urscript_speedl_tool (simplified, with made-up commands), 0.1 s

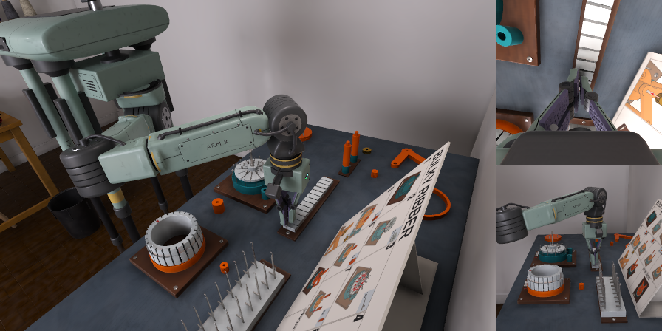R 40 475 492, 0 100 0, 89 0 -45, 1. Base. Camera 516, -6 55 83, 99 11 0

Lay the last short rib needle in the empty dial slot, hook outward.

speedl(in_tool([0.000, 0.000, -0.010, 0.00, 0.00, 0.00]), a=5)
rq_move(255)
set_base([0.000, 0.000, 0.00])
